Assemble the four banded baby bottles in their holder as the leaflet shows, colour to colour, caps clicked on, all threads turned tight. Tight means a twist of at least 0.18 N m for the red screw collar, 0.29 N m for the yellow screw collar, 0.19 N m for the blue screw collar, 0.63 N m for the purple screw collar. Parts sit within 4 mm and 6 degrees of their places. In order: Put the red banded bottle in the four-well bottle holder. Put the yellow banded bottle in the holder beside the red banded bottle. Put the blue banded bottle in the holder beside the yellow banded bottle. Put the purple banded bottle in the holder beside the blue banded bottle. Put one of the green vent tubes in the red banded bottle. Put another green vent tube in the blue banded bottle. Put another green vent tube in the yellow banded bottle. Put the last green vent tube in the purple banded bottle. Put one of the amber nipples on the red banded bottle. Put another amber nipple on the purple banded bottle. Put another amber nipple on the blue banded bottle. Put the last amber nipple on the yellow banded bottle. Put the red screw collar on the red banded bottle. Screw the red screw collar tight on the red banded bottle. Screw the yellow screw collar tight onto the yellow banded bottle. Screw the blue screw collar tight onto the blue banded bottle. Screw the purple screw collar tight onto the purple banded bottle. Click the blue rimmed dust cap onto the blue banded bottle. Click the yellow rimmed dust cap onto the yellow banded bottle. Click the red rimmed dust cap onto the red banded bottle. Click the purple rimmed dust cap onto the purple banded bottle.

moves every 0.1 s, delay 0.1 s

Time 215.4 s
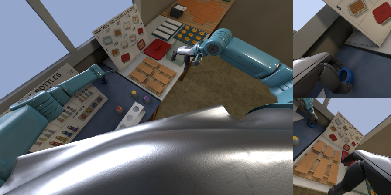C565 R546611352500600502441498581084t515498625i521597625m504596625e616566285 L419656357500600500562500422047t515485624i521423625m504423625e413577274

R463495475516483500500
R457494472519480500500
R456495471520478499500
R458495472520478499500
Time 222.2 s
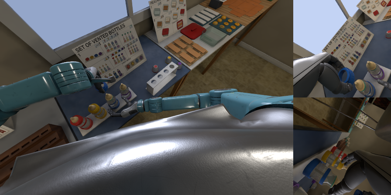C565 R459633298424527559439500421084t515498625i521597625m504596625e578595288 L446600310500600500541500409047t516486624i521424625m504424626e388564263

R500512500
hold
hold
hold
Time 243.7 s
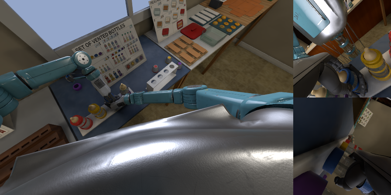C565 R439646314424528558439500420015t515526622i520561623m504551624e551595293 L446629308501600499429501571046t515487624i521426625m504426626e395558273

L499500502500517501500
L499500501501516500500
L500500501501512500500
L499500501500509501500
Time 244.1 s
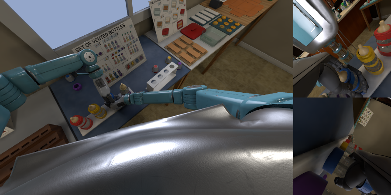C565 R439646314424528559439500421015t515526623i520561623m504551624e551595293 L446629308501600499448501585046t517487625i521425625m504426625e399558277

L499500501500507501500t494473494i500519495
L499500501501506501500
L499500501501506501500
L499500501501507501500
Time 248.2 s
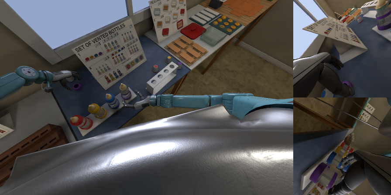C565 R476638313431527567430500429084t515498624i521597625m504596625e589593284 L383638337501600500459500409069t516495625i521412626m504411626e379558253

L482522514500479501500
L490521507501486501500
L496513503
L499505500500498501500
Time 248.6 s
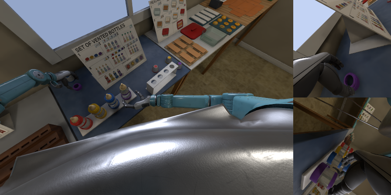C565 R476638313431527567430500429084t515498624i521597625m504596625e589593284 L374647343500600500490500401069t516495625i521412626m504411626e385563259

hold
L500500500500500500500
hold
hold
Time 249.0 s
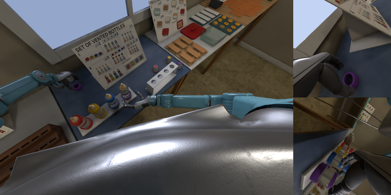C565 R476638313431527567430500429084t515498624i521597625m504596625e589593284 L374648343500600500492500400069t516495625i521412626m504411626e385563260

hold
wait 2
L499500500
hold
hold
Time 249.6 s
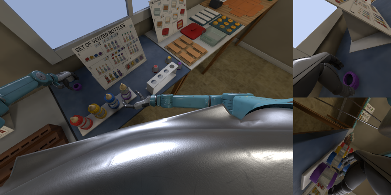C565 R476638313431527567430500429084t515498624i521597625m504596625e589593284 L374648343500600500491500400069t516495625i521412626m504411626e386564260

hold
R492503509t500505500i500495500m500495500 L500508498
R483507519 L499517497
R475510525t500505500i500495500m500495500 L499520498
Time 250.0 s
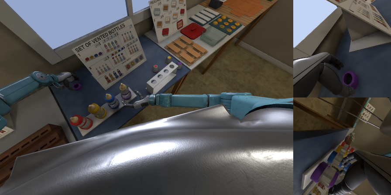C565 R474639315431527567430500429078t516500624i521594625m504594625e588593285 L374650343500600500491500400069t516495625i521412626m504411626e386565260

R473511526t499505500i501495500m500495500 L500516500
R474510526t499505500i501495500m500495500 L501509500
R477509523t500505500i500495500m500495500 L500504499
R481507518t500505500i500495500m500495500
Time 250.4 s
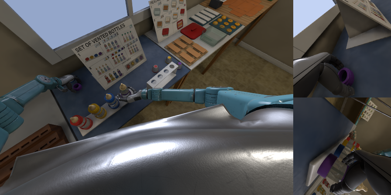C565 R463644326431527567430500428066t515506624i521588625m504588625e574594291 L374656342500600500491500400069t516495625i521412626m504411626e391570262

R486505513t500504500i500495500m500495500
R493503507t500504500i500495500m500495500
Rt500504500i500495500m500495500
Rt500504500i500495500m500495500
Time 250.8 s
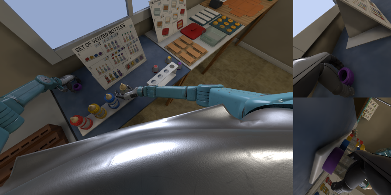C565 R458646331431527567430500428055t515511624i521581625m504581625e565594294 L374656342500600500491500400069t516495625i521412626m504411626e392570262

Rt500504500i500495500m500495500
Rt500504500i500495500m500495500
Rt500504500i500495500m500495500
Rt500504500i500495500m500495500
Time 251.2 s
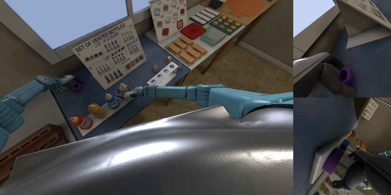C565 R458646331431527567430500429044t515516624i521575625m504575625e565594294 L374656342500600500491500400069t516495625i521412626m504411626e391570262

Rt500504500i500495500m500495500
Rt500504500i500495500m500495500
Rt500504500i500495500m500495500
Rt500499500i500501500m500495500 Lt499498500i500502500m500503500
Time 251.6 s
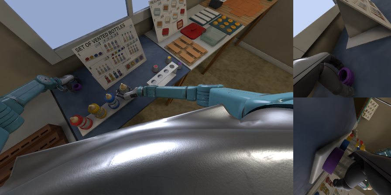C565 R458645331431527567430500429034t515520624i521569625m504569625e565594294 L374656342500600500491500400069t516495625i521412626m504411626e391570262

Rt500499500i500501500m500495500 Lt499496500i500504500m500505500
Rm500495500 Li500504500m500505500
Rm500495500 Lt500497500i500504500m500505500
Rm500495500 Lt500497500i500505500m500505500
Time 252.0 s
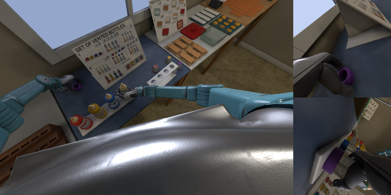C565 R458646331431527567430500429032t515519624i521570625m504563625e565594294 L374656342500600500491500400061t515492625i521416626m505416626e391570262

Rm500495500 Lt500497500i500505500m500505500
Rm500495500 Lt500497500i500505500m500506500
Rm500495500 Lt500497500i500505500m500506500
Rm500495500 Lt500496500i500505500m500506500
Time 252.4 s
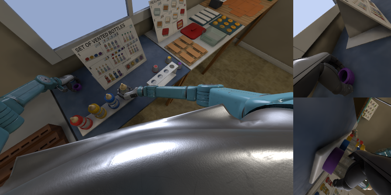C565 R458646331431527567430500429029t515519624i521570625m504556625e565594294 L374656342500600500491500400052t515489625i521422626m505423626e391570262

Rt500502500m500499500 Lt500501500i500505500m500501500
Rt501516497i500491498m500497498 Lt500497500i500502500m500502499
Rt502530492i499483495m500494496 Lt501489499i500505499m500504499
Rt503536487i499478492m501490494 Lt501481497i500509498m500506498
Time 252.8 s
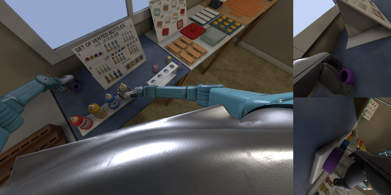C565 R458646331431527567430500429020t515524624i521566625m504553625e565594294 L374656342500600500491500400050t515490625i521425626m505425626e391570262

Rt503530489i499482494m501490495 Lt501480497i500511498m500506498
Ri499486495 L501497500t501480497i499513498m500509498
Rt502525491i499487496 L503486499
Ri500488497m499494498 L506476498500499500500e475471491
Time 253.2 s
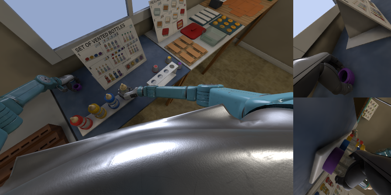C565 R458646331431527567430500429010t516530621i520560622m505549622e565594294 L374655342500600500491500400047t515487624i521425626m504425625e391570261

L510475496i500513497
L514479494500499500500
L516481493500498500500
L517481493
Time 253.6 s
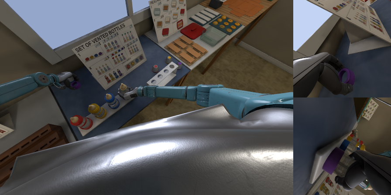C565 R458646331431527567430500429011t516529621i521560622m504549622e565594294 L378645341499600501493501400047t515487624i521426625m504426626e382557258

L519481491499498499500e490475495
L522480490499498499500e490482490
L524478490499497499500e489489484
L527475490500497499500e490492484
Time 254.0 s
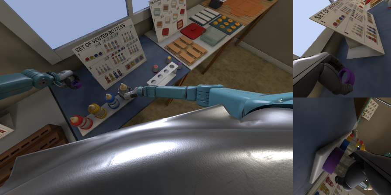C565 R458646331431527567430500429011t516529621i521560622m504549622e565594294 L387637337500600500495500400047t515488624i521426625m504426626e377547256

L533471487500497500500
L539465485500497500500
R500500500 L542463484500496500500
L542463484500496500500
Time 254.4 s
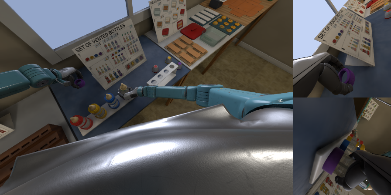C565 R458646331431527567430500429011t516529621i521560622m504549622e565594294 L401624331500600500500500400047t515488624i521426625m504426626e373543249

L543465484499497499500
L544466484499497499500
L547470486499496500500e505491515
L550476488500496500500e511493525
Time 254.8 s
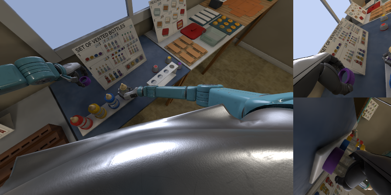C565 R458646331431527567430500429011t516529621i521560622m504549622e565594294 L420609324500600500506500400047t515488624i521426625m504426626e372540248

L554486493500496500500e518498535
L556496497499497500500e526505542
L556507501499497500500e533511545
L553514505500497500500e537515542
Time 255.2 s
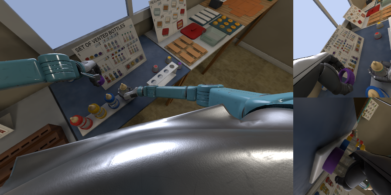C565 R458645331431527567430500429011t516529621i521560622m504549622e565594294 L442604322500600500511500401047t515488624i521426625m504426626e379539261

Rt501527491 L546516506500497500500e537516535
L539515505e533514527
L531512504500498499500
L523509503
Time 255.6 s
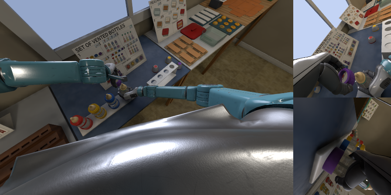C565 R458646331431527567430500429011t515529621i521560622m504549622e565594294 L461610324500600500515500401047t515488624i521426625m504426626e395545277

L512505502
hold
hold
hold
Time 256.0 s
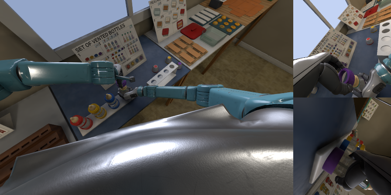C565 R458646331431527567430500429011t515529621i521560622m504549622e565594294 L466612325500600500516500401047t515488624i521426625m504426626e400548280

hold
hold
Le500511497
Le499524492
L500500500e500530489
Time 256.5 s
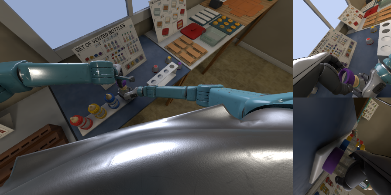C565 R458646331431527567430500429011t515529621i521560622m504549622e565594294 L466612325500600500516500401047t515488624i521426625m504426626e400550280

Le502530489
Le503530489
Lt500480497e503525490
hold
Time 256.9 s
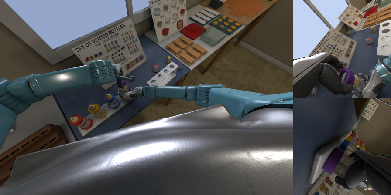C565 R458645331431527567430500429011t515529621i521560622m504549622e565594294 L466612325500600500516499401047t515488624i521426625m504426626e400562275

hold
hold
L500512502
L500524503
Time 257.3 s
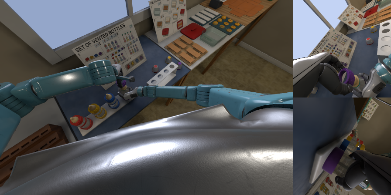C565 R458645331431527567430500429011t515529621i521560622m504549622e565594294 L466612325500600500516500401047t515488624i521426625m504426626e400565274

L500530502
L500528501
L500523500
L500517499
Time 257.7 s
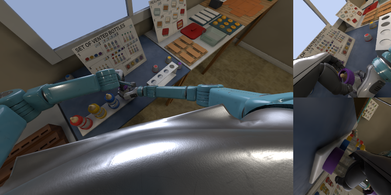C565 R458646331431527567430500429011t515529621i521560622m504549622e565594294 L466624326500600500516500401047t515488624i521426625m504426626e402570271

L500509499
L500503500
hold
hold
L500501500500523501500e484487497
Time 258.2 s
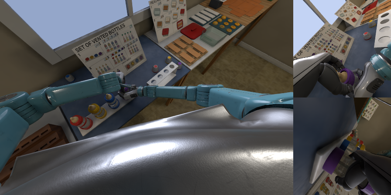C565 R458646331431527567430500429011t515529621i521560622m504549622e565594294 L466627326501600500516500401047t515488624i521427625m504426626e402572270

L500501499500546501500i499511498m500507498
L499502498499556500500
L499502498499555499500e479462502
L499501499500546499500e490459511
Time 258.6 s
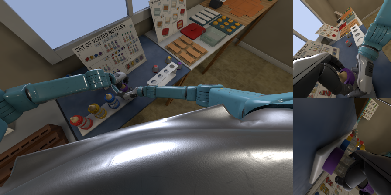C565 R458646331431527567430500429011t515529621i521560622m504549622e565594294 L466627325499600499456499410047t515488624i521426625m504426625e394564269

L498501500500536499500
L498501500499531499500
L498501500499529500500
Rt500527491m501494497 L498501501500529500500
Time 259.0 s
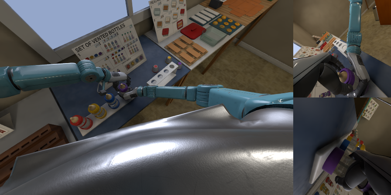C565 R458646331431527568430500429011t515529621i521560622m504549622e565594294 L466627325500600500416500445047t515488624i521426625m504426625e392550274

L498501501500530500500e507516501
L499501500500530500500e509527498
L499502500500535500500e516529502
L498502500500545500500
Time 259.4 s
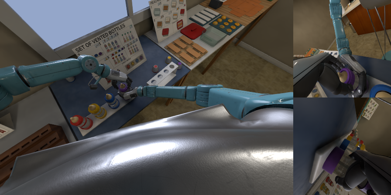C565 R458646331432527568430500429011t515529621i521560622m504549622e565594294 L466628325500600500401500485047t516488624i521426625m504426625e395554275

L498502500500554500500t498481498
L498502501500557500500
L498502501500557500500
L498501501500557501500
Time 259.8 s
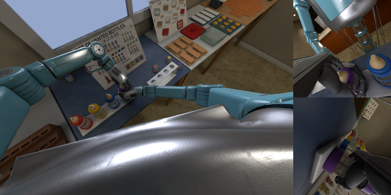C565 R458646331431527567430500429011t515529621i521560622m504549622e565594294 L465628325501600500418501557047t516487625i521425625m504426625e410560282

L498501501501557501500
L498501502501557501500e560491513
L499501502501557501500
L499501502501557501500
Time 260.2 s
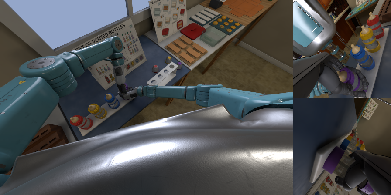C565 R458646331431527567430500429011t515529621i521560622m504549622e565594294 L465628325501600500485500599047t515487625i521425625m504425625e434558290

Rm500495498 L499501502500547501500
L500501502500526501500
L500501502
hold
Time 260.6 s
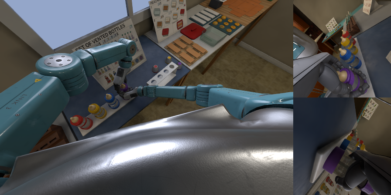C565 R458646331431527567430500429011t515529621i521560622m504549622e565594294 L465628325500600499538501593047t514487625i521425625m504425625e444556291

hold
L500500500500500500500
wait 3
L500500500
hold
hold
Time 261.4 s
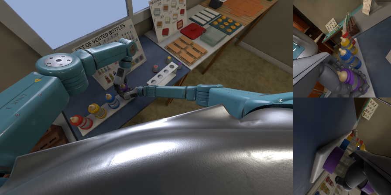C565 R458646331431527567430500429011t515529621i521560622m504549622e565594294 L464628325500600499538501593047t514487625i521425625m504425625e444556291

hold
L500501501500503500500t501486498i499509498m501507499
L500501502500504500500t500495500i500503500m500502500
L501501502501501500500t500501500i500499500m500499500
L500501501501497500500t500502500i500499500e499505499
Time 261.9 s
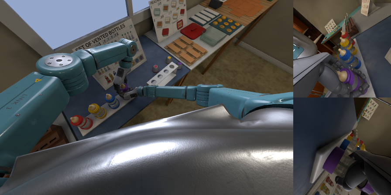C565 R458646331431527567430500429011t515529621i521560622m504549622e565594294 L464628325500600499540501592048t514487625i520424625m504424626e445556291

L500501501500495500500t500502500i500499500m500499500
L500501500500493500500t500503500i500499500m500499500
L501500500501490500500t500505500i500494500m500494500
L500501500501484500500t501503500i500492500m500493500
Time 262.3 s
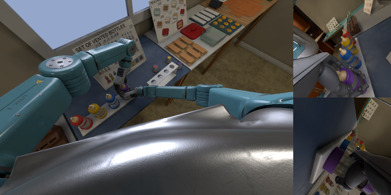C565 R458646331431527567430500428011t514529621i521560622m504549622e565594294 L465628325500600499534501594053t514489625i521422626m504421626e445558290

L500501500500470499500t501501500m501494499
L500500499500455500500t501499500i500498500m500498500
L500500499500448500500i500501500m500501500
L500500499500447500500e449508491
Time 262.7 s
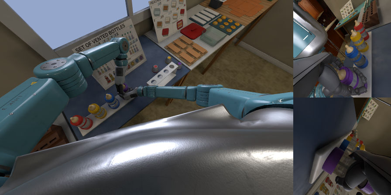C565 R458646331431527567430500428011t514529621i521560622m504549622e565594294 L465629325500600500492500600063t515492625i521414626m504414625e439559290

L501500499500446499500
L501499500500446499500
L501500500500446499500e445510474
L501500500500446500500
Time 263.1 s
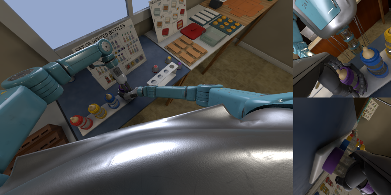C565 R458646331431527567430500429011t514529621i521560622m504549622e565594294 L465629325499600500424500565061t515491625i521415626m504415626e417564284

L501500499500446500500
L501500499500447499500
Rt503527491m501495498 L501500499501450499500
L502500499500452500500e480508476
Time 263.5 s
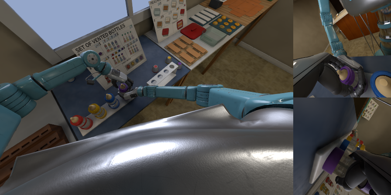C565 R458646331431527567430500429011t514529621i521560622m504549622e565594294 L465629325499600499400499493061t515491625i521415626m504416626e399566272

L503500499500452499500e493527472
L502500500500450499500e504538472
L499500502501448500500
L499499503501446501500
